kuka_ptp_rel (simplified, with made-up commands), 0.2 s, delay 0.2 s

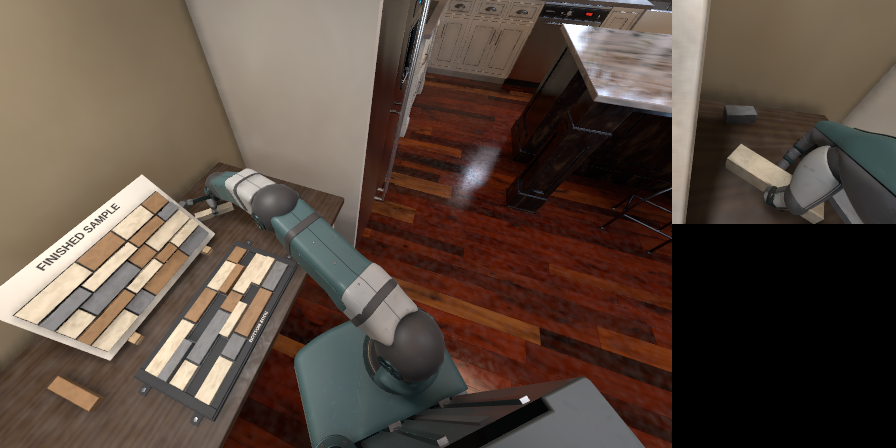R joints -27 70 51 19 25, 748 381 846, -3 27 -96, 99 13 0, 14, tips 16 26 125, 15 67 126, 7 43 74. Torso joints 629. Base. Camera 10 149 1573, 57 -20 -80, -33 -94 0

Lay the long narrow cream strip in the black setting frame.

PTP_REL {A1 0.00, A2 -0.65, A3 0.28, A4 0.36, A5 0.00}
GRIP(0.0)
SET_thumb({thumb_x 0.0, thumb_y 1.8, thumb_z -0.4})
SET_index({index_x -0.8, index_y -1.3, index_z 0.3})
SET_middle({middle_x 0.1, middle_y 0.1, middle_z -2.6})
